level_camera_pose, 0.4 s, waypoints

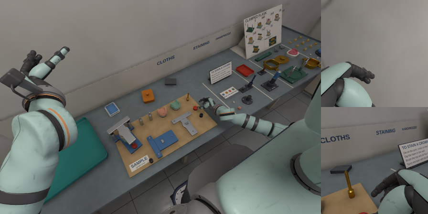R 187 766 571, -74 61 28, 32 -5 95, 22, tips 13 15 104, 13 63 105, 5 37 62. L -269 184 301, 17 -17 97, 96 -19 -20, 81, tips 13 10 103, 18 -89 104, 3 -89 105. Base. Camera 827, -6 80 59, 100 8 0
R547692393426561528532495595022t500500500i500500500m500500500 L433546325517483597596481480081t500500500i500500500m500500500 B500500500

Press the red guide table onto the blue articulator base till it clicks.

R546693392425560527534500594023
